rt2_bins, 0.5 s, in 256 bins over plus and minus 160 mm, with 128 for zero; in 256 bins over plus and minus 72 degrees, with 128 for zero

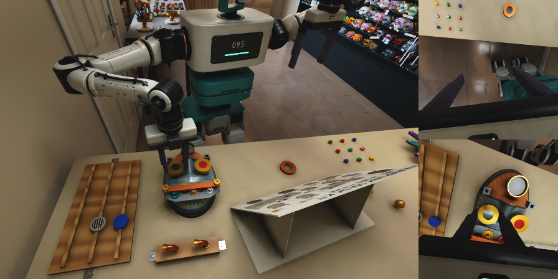R 401 -319 107, 0 0 -100, 5 100 0, 53. L 260 240 313, 0 0 -100, 0 -100 0, 128. Base. Camera 791 -383 610, -65 29 -70, 38 93 4

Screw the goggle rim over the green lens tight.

0 128 129 128 128 128 24 161 128 128 128 128 128 128 0 128 128 128
